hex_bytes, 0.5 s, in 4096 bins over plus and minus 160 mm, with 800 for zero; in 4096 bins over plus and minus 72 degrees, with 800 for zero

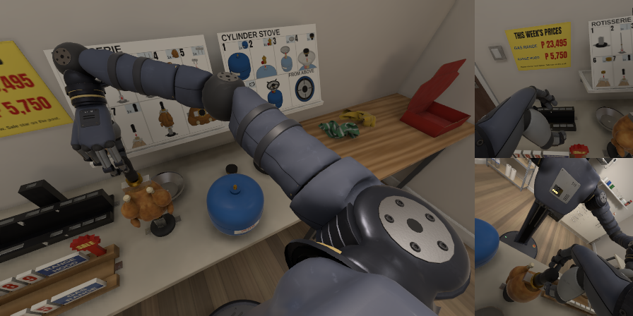R -280 319 305, 0 100 -1, 32 -1 -95, 29, tips 15 26 124, 24 70 125, 6 69 125, -10 40 65, -21 39 59. L -484 326 151, 27 82 50, 70 20 -69, 53, tips 15 -13 124, 23 -81 125, 6 -81 125, -10 -41 66, -21 -39 60. Base. Head -40 45. Camera 666, 0 71 71, 100 0 0

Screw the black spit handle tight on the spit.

80880B80180280D4DBEA97FE8017F98017E97FB8047DB7FF7FE7FF7E680380D7EA80080080080080080071A800800800800800800800800800800800800800800800800800800800800
